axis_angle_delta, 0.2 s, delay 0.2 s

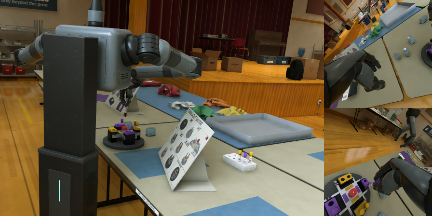R 499 76 1030, -1 -1 -100, 22 97 -1, 7, tips 16 35 123, 25 58 124, 6 59 125, -14 43 57. L 591 362 1089, 0 0 -100, -89 46 0, 39, tips 17 -19 124, 26 -74 125, 6 -75 124, -13 -40 66. Base. Camera -1066 -732 1425, 91 34 -23, 37 -93 8

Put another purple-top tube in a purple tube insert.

right position: -0.1 4.6 -4.3; rotation: 0.12 -0.10 0.99 4.1; gripper: 0.0; thumb: 0.2 1.3 -0.4; index: 0.0 -0.6 -0.2; middle: 0.0 -0.7 -0.3; ring: 0.0 0.0 0.0
left position: 0.0 0.0 0.0; gripper: 3.9; thumb: 0.0 0.0 0.0; index: 0.0 0.0 0.0; middle: 0.0 -0.1 0.0; ring: 0.0 -0.1 -0.1
base: 0.0 0.0 0.0
